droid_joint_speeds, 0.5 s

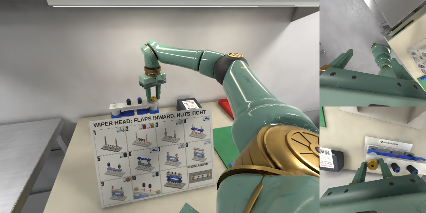R joints 101 63 -95 75 -123 111 170, 504 -474 210, 0 0 -100, 24 97 0, 38. L joints 145 52 -119 98 163 -123 84, 425 304 402, 0 0 -100, 0 -100 0, 110. Torso joints 394. Base. Head -49 35. Camera 106 -66 567, 54 -61 -58, -75 -66 0

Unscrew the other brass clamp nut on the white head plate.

[0.00, 0.00, 0.00, 0.00, 0.00, 0.00, 0.01, 1.00, 0.00, 0.00, 0.00, 0.00, 0.00, 0.00, 0.00, 0.00, 0.000, 0.000, 0.000, 0.000, 0.00, 0.00]
